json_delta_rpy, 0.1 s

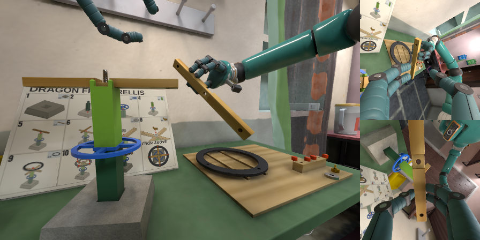R 432 -322 302, 1 98 -20, -69 15 70, 17, tips 0 -17 145, 12 17 146, -12 17 147. L 420 -172 381, 0 -91 -42, -50 -36 79, 37, tips 0 28 145, 12 -26 146, -12 -26 146. Base. Head -40 6. Camera 178 -59 229, 76 -64 -10, -64 -76 0

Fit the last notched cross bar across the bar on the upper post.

{"right": {"position": {"x": 7.3, "y": 7.0, "z": 11.1}, "rotation": {"roll": 3.8, "pitch": 1.9, "yaw": -0.3}, "grip": 0.01}, "left": {"grip": 0.30}}
